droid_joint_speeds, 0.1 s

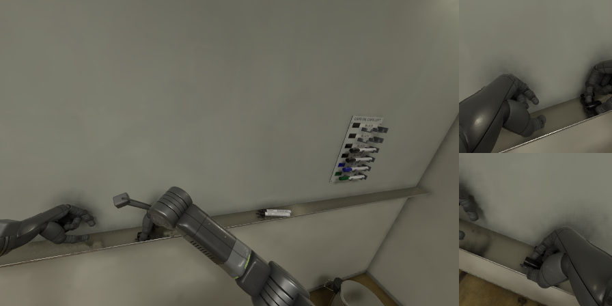R joints 76 2 -47 84 29 -83 63, 636 95 816, 1 42 -91, 100 -1 1, 8, tips 16 30 124, 16 62 125, 6 43 74, -10 40 66, -21 39 60. L joints 57 48 -23 103 62 -59 35, 638 233 856, 25 -52 -81, -95 1 -30, 12, tips 15 -27 124, 15 -66 125, 7 -44 74, -10 -40 66, -21 -39 59. Torso joints 124. Base. Head -17 6. Camera 224 -25 1232, 89 -29 -35, -28 -96 8

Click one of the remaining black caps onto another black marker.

[0.00, 0.00, 0.00, 0.00, 0.00, 0.00, 0.00, 0.93, 0.000, 0.071, -0.001, 0.009, -0.088, -0.005, 0.000, 0.000, 0.000, 0.000, 0.000, 0.000, 0.000, 0.000, 0.000, 0.00, 0.00, 0.00, 0.00, 0.00, 0.00, 0.00, 0.87, 0.000, 0.000, 0.000, 0.000, 0.000, 0.000, 0.000, 0.000, 0.000, 0.000, 0.000, 0.000, 0.000, 0.000, 0.000, 0.000, 0.000, 0.000, 0.00, 0.00, 0.00]
